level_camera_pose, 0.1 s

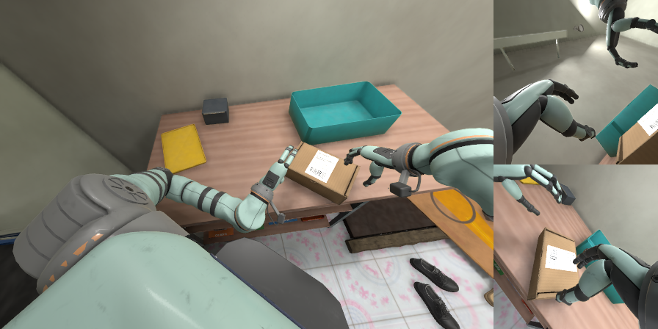R 274 397 236, 0 100 0, -32 -1 95, 59, tips 13 4 105, 18 74 105, 4 75 106. L 100 406 288, 53 35 77, -24 93 -27, 60, tips 12 -3 105, 18 -75 105, 4 -76 106. Base. Head 33 50. Camera 1365, -5 82 57, 100 7 0
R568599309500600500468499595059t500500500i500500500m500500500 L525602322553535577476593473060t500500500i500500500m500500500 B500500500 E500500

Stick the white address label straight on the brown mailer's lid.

R567602314500600500468500595037t500511500i500487500m500488500 L525602322553536577476593473060
